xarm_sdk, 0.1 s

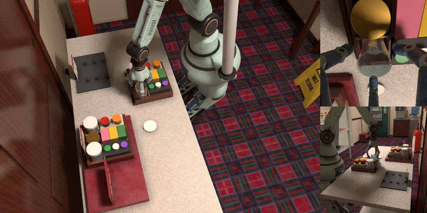R 320 160 91, 1 -1 -100, -85 53 -1, 78, tips 0 -47 147, 41 24 147, -40 23 146. Base. Camera 432 1053 1260, -13 -54 -83, -97 23 0
arm.set_servo_cartesian([320.3, 159.7, 91.2, -179.5, -0.1, -122.1])
arm.set_gripper_position(466)
arm.move_thumb(0.0, -47.2, 146.8)
arm.move_index(40.9, 23.6, 146.6)
arm.move_middle(-40.3, 23.2, 146.3)
base.move(0.0, 0.0, 0.0)

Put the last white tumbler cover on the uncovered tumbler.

arm.set_servo_cartesian([320.3, 159.7, 97.2, -179.5, -0.1, -122.1])
arm.set_gripper_position(467)
arm.move_thumb(0.0, -47.0, 146.8)
arm.move_index(41.2, 24.0, 146.5)
arm.move_middle(-41.4, 23.9, 146.3)
